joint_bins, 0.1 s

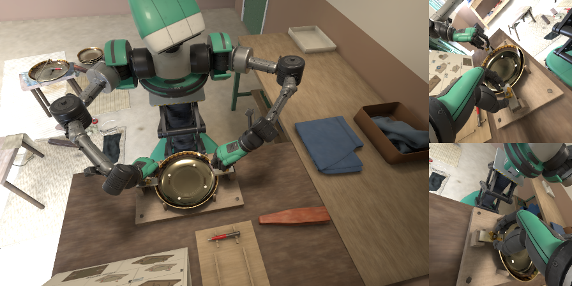R joints 107 30 -88 67 124 -111 -115, 530 -145 93, 0 1 -100, -93 36 0, 22, tips 15 29 124, 24 65 125, 6 65 125, -10 40 66, -21 39 59. L joints 117 54 -99 95 128 -68 -58, 526 144 107, 1 0 -100, 4 100 0, 29, tips 15 -25 125, 24 -69 125, 6 -69 125, -10 -41 66, -22 -39 59. Torso joints 141. Base. Camera 934 12 796, -59 13 -80, 18 98 2

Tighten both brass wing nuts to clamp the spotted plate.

129 129 126 130 129 130 127 31 128 128 128 128 128 128 128 128 128 128 128 128 128 128 128 128 128 128 128 128 128 128 77 128 128 128 128 128 128 128 128 128 128 128 128 128 128 128 128 128 128 128
